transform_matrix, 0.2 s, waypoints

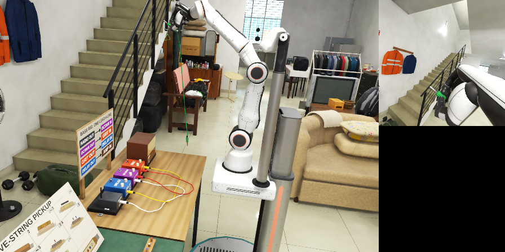R 525 -221 888, 61 -35 -71, 22 -79 57, 0, tips 25 52 154, 26 81 156, 9 64 88, -14 61 79, -32 59 72. Base. Camera 131 1516 910, 13 -94 -33, -98 -16 6
matrix: 0.760 0.218 0.613 0.525 0.507 -0.789 -0.348 -0.221 0.408 0.575 -0.710 0.888; gripper: 0.000; thumb: 0.025 0.052 0.154; index: 0.026 0.081 0.156; middle: 0.009 0.064 0.088; ring: -0.014 0.061 0.079; little: -0.032 0.059 0.072
base: 0.000 0.000 0.000

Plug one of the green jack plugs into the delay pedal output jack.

matrix: 0.823 0.181 0.538 0.512 0.430 -0.817 -0.384 -0.271 0.370 0.548 -0.750 0.875; thumb: 0.027 0.067 0.147; index: 0.029 0.065 0.147; ring: -0.015 0.062 0.079; little: -0.031 0.059 0.072
